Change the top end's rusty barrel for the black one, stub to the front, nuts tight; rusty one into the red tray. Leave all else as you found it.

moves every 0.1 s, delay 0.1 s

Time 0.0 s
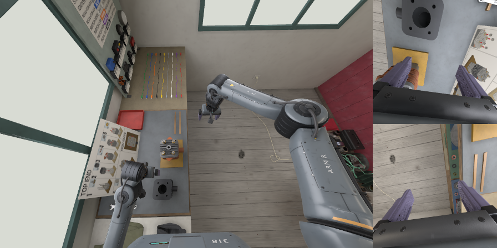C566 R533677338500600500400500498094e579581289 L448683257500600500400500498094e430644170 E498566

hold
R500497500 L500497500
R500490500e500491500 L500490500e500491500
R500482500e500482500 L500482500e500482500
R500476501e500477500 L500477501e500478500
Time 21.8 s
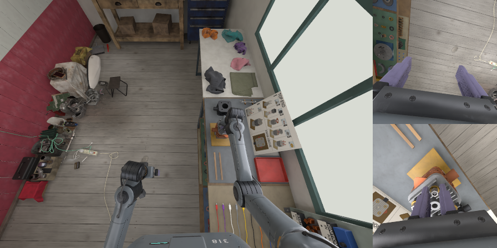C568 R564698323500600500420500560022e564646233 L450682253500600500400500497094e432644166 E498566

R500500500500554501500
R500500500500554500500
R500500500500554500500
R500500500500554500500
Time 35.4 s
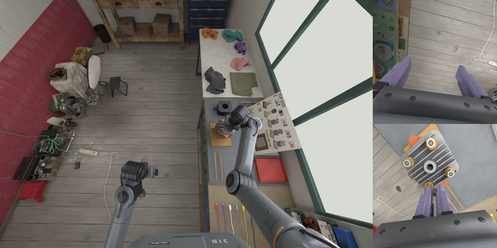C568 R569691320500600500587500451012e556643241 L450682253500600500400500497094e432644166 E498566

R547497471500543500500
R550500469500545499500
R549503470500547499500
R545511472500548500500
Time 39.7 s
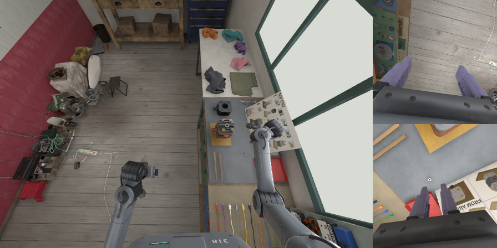C568 R605693305500600500541500591026e583646225 L450682253500600500400500497094e432644166 E498566

R467497543500550500500
R466500545500550500500e472484546
R465500546500549500500e463481545
R466501543501547500500e460477544
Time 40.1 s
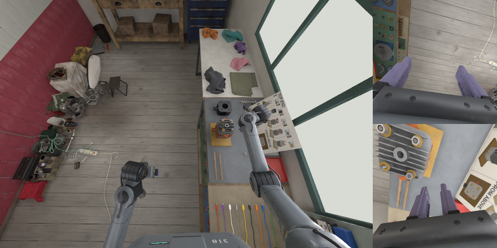C568 R592691323500600500593500537026e578640244 L450682253500600500400500497094e432644166 E498566

R473502536501540500500e463476538
R481504525500531500500
R490510513500525499500
R496515504500521499500
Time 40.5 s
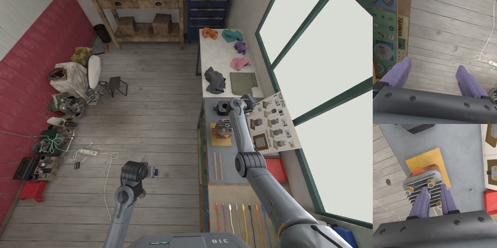C568 R580692339499600500597500478026e563629261 L450682253500600500400500497094e432644166 E498566

R499515499500518500500
R500512500501515500474
R500507501501508500500
hold
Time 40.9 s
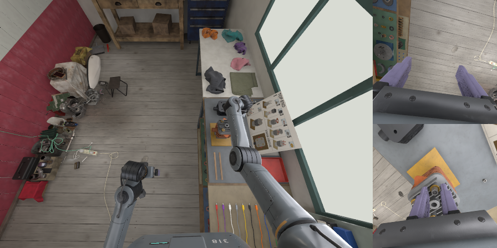C568 R579698340500600500587500451026e557626264 L450682253500600500400500497094e432644166 E498566

hold
hold
hold
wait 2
R500499500500477500500
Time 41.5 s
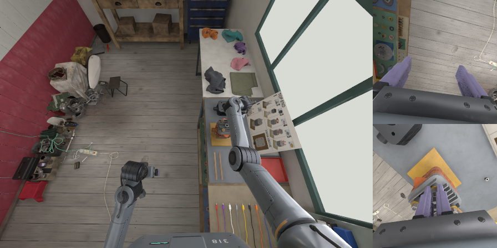C568 R579698340500600500586500449012e557626264 L450682253500600500400500497094e432644166 E498566

R500499500500454500500
R500499501500445500500
R500499501500445500500
R500499500500445500500
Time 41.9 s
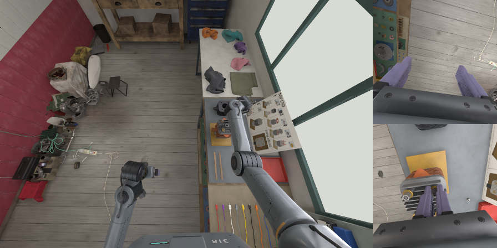C568 R579698340500600500599500512012e560630260 L450682253500600500400500497094e432644166 E498566

R500499500500445500500
R500499500500445500500
R500499500500445500500
R500499500500446500500
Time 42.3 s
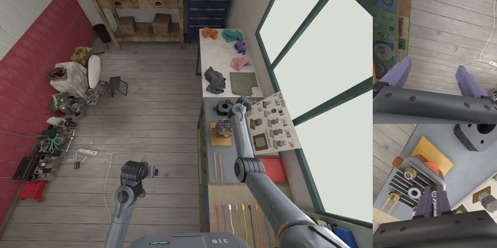C568 R579698340500600500557500582012e564634255 L450682253500600500400500497094e432644166 E498566

R500499500500446500500
R500499500500445500500
R500499500500445500500
R500499500500446500500
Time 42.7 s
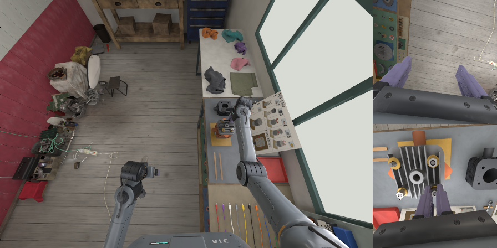C568 R579698340500600500478500597012e566637251 L450682253500600500400500497094e432644166 E498566

R500499500500446500500
R500499500500445500500
R500499500500445500500
R500499500500446500500
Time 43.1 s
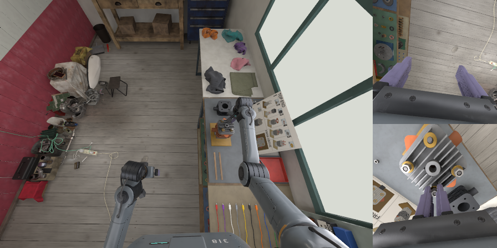C568 R579698340500600500413500548012e569637250 L450682253500600500400500497094e432644166 E498566

R500499500500446500500
R500499500500446500500e510493508
R500499500500446500500
R500499500500445500500
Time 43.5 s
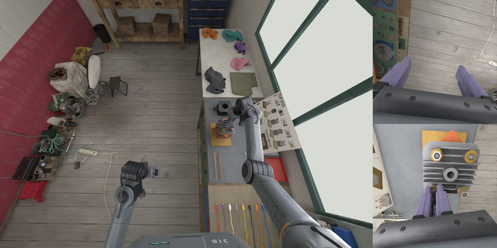C568 R579698340500600500405500468012e572636252 L450682253500600500400500497094e432644166 E498566

R500499500500445500500
R500499500500446499500
R500499500500446499500
R500499500500445500500
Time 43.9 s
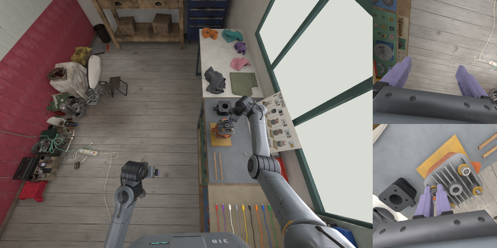C568 R579698340500600500460500408012e577632256 L450683253500600500400500497094e432644166 E498566

R500499500500446500500
R500499500500446499500
R500499500500445499500
R500499500500446500500
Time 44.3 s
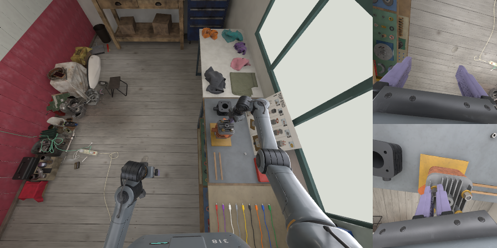C568 R579698340500600500541500409012e583625261 L450683253500600500400500497094e432644166 E498566

R500499500500449500510
R500499500500466500500
R500499500500485500500
R500499500500495500500
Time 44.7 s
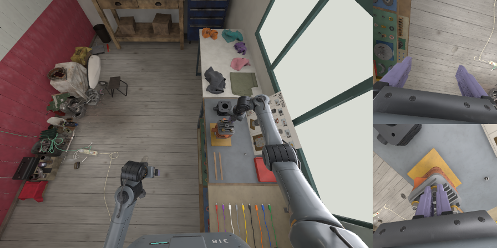C568 R579698340500600500587500450012e587620265 L450683253500600500400500497094e432644166 E498566

hold
hold
hold
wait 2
R500500500500523500500e494507496
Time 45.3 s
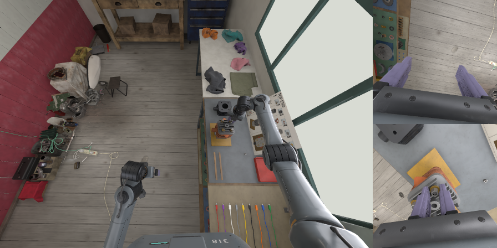C568 R579698340500600500588500452022e587620265 L450683253500600500400500497094e432644166 E498566

R500500500500546500500
R500501500500554500500
R500500501500555500500
R500500500500555500500e487515490
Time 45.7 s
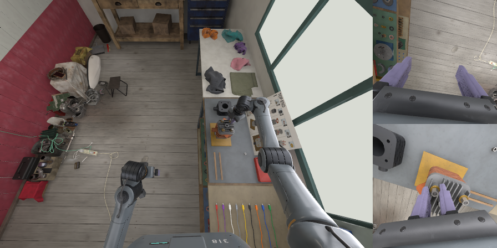C568 R579698340500600500541500409022e585623263 L450683253500600500400500497094e432644166 E498566

R500501499500554500500
R500500499500554500500
R500499501500554499500
R500500500500554499500
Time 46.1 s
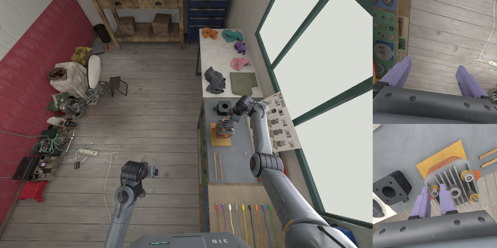C568 R579698340500600500460500408022e579630258 L450682253500600500400500497094e432644166 E498566

R500501500500554500500
R500501500500554500500
R500500500500554500500
R500499500500554500500
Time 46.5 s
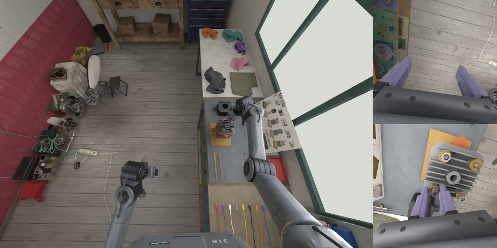C568 R579698340500600500405500468022e573634253 L450682253500600500400500497094e432644166 E498566

R500500500500554499500
R500500501500554499500
R499500500500554500500
R500500500500554500500
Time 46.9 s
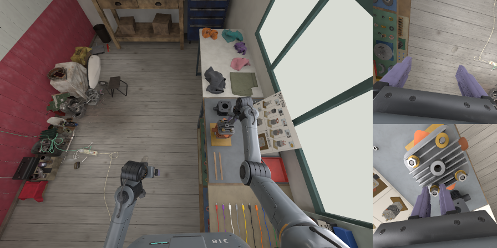C568 R579698340500600500413500549022e570637251 L450682253500600500400500497094e432644166 E498566

R500500500500554499500
R500500500500554499500
R500500500500554499500
R500500500500554500500
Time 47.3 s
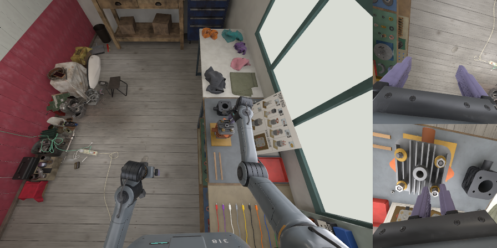C568 R579698340500600500477500597022e567637250 L450682253500600500400500497094e432644166 E498566

R500500500500554500500
R500500500500554499500
R500500501500554499500
R500500501500554500500
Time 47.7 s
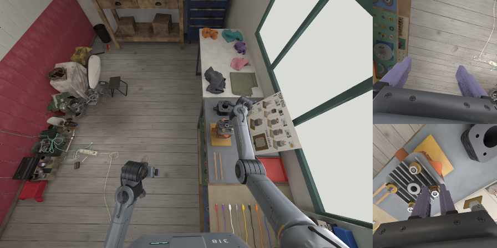C568 R579698340500600500556500583022e565636253 L450682253500600500400500497094e432644166 E498566

R500500500500554500500
R500499500500554499500e492491511
R500500500500554499500
R500500500500554500500
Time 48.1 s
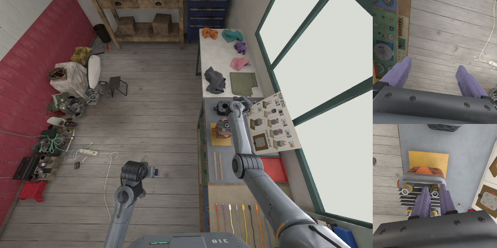C568 R579698340500600501599500514022e561632258 L450682253500600500400500497094e432644166 E498566

R500499500500551500478
R500500500499534500500
R500500499499515500500
R500500500
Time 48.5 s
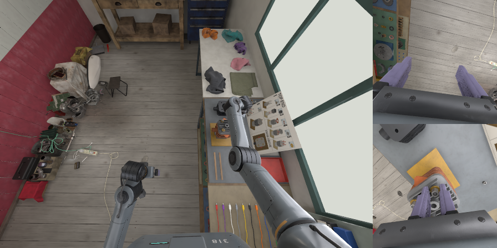C568 R579698340500600500589500454021e557626264 L450682253500600500400500497094e432644166 E498566

hold
R500500500500500500500
hold
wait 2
R500500501500477500500e506508492
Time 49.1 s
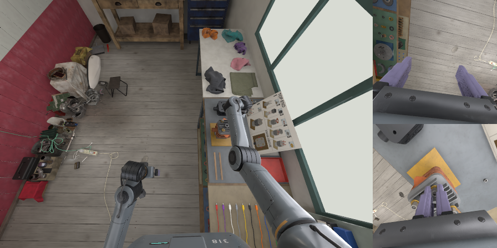C568 R579698340500600500588500452012e557626264 L450682253500600500400500497094e432644166 E498566

R500500501500454500500
R500500501500445500500
R500500501500444500500
R500500501500444500500
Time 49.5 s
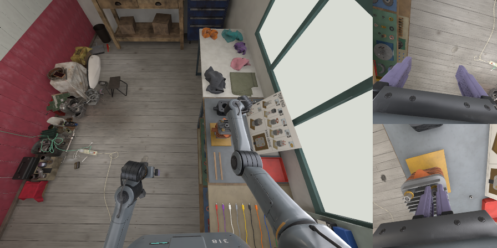C568 R579698340500600500600500504012e560630260 L450683253500600500400500497094e432644166 E498566

R500500501501445500500
R500500501501445500500
R500500501500444500500
R500500501500445500500
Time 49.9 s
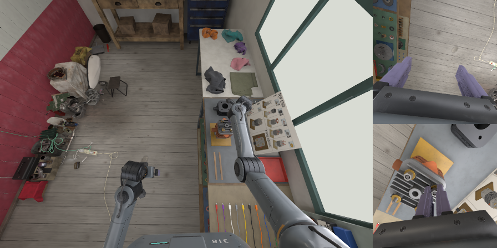C568 R579698340500600500563500577012e564635254 L450683253500600500400500497094e432644166 E498566

R500500500500446500500
R500500500500446500500
R499500500500445500500
R499500500500445500500
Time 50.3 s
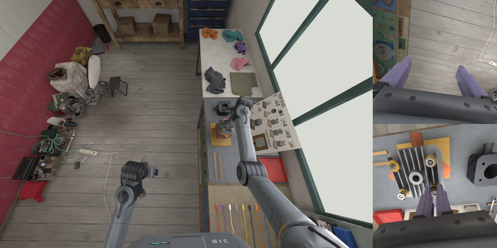C568 R579698340500600500485500599012e567637251 L450683253500600500400500497094e432644166 E498566

R499500500500446500500
R500500500500446500500
R500500500500445500500
R500500500500446500500
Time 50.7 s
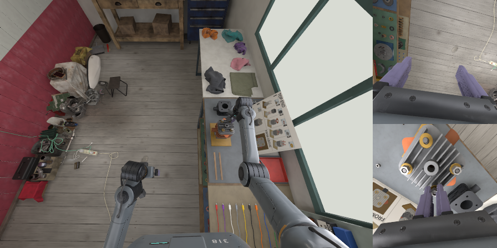C568 R579698340500600500416500555012e569637250 L450683253500600500400500497094e432644166 E498566

R500500500500446500500
R500500500499445500500e510493508
R500500500500445500500
R500500500500446500500
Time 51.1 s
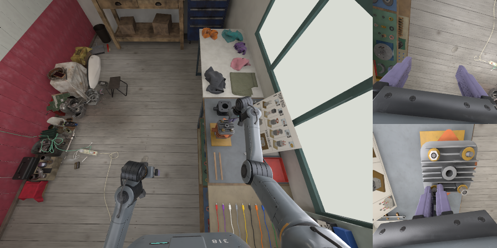C568 R579698340500600500403500475012e572636252 L450683253500600500400500497094e432644166 E498566

R500500500500446500500
R500500500500446500500
R500500500500446499500
R500500500500445499500
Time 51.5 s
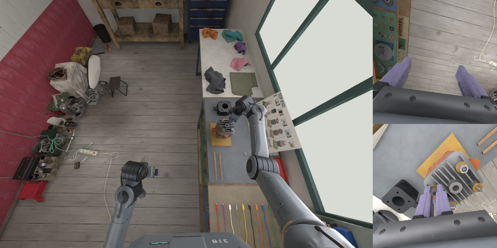C568 R579698340500600500454500411012e577632256 L450683253500600500400500497094e432644166 E498566

R500500500500445500500
R500500500500446500500
R500500500500446500500
R500500500500445500500
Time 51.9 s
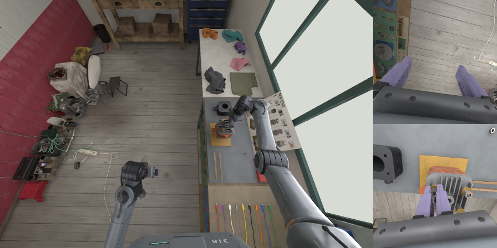C568 R579698340500600500535500406012e583625261 L450683253500600500400500497094e432644166 E498566

R501500500500449500510
R501500500500466500500
R500500501500484500500
hold
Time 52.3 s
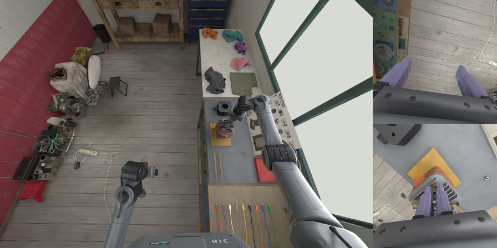C568 R579698340500600500587500451012e587620265 L450683253500600500400500497094e432644166 E498566

hold
R500500500
hold
hold
hold
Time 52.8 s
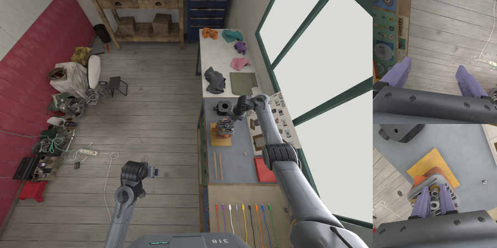C568 R579698340500600500589500455022e587619265 L450683253500600500400500497094e432644166 E498566

R500500500500523500500
R500500500500546500500e492512493
R500501500500554499500
R500500500500554499500
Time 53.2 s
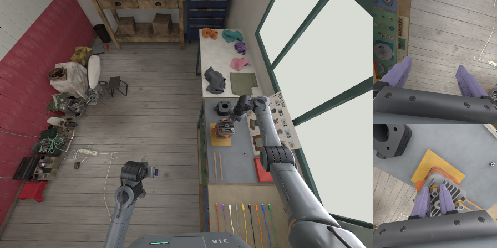C568 R579698340500600500561500421022e586622264 L450683253500600500400500497094e432644166 E498566

R500500500500554500500
R500501500500554500500
R500500500500554500500
R500500500500555500500
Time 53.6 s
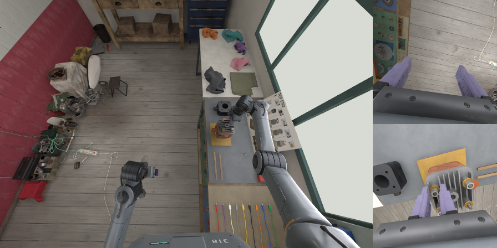C568 R579698340500600500483500401022e581627260 L450682253500600500400500497094e432644166 E498566

R500500500500555499500
R499500500500554499500
R500500500500554500500
R500500500500554500500
